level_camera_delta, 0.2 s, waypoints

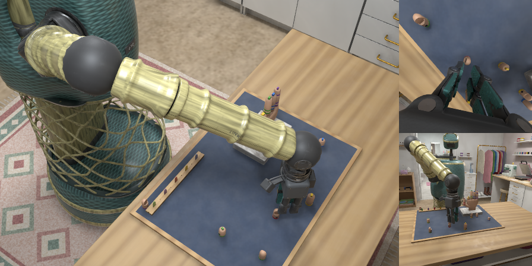R 233 1099 630, 1 100 -1, -6 1 100, 19. Camera 1168, 0 79 62, 100 -1 0

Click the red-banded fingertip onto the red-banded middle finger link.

R498504500
